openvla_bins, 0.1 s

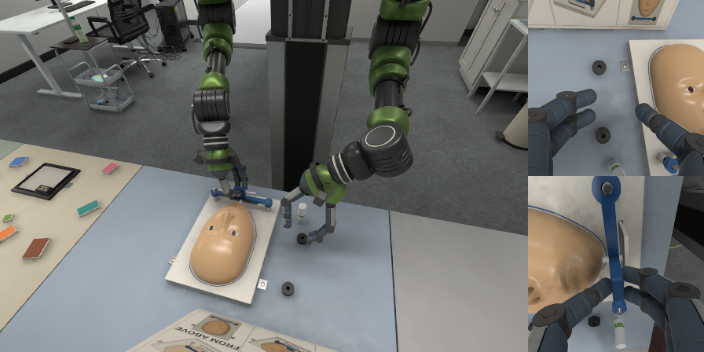R -70 36 706, 31 66 68, 26 -75 61, 6, tips 0 -11 145, 12 13 146, -12 13 146. L 80 115 554, -34 86 39, -87 -44 22, 40, tips 0 29 145, 12 -28 146, -12 -28 146. Base. Camera 1425, -5 -69 -72

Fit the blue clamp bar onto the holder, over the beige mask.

128 129 129 128 128 128 0 128 128 128 128 128 128 128 128 128 128 128 128 128 128 128 81 128 128 128 128 128 128 128 128 128 128 128 128
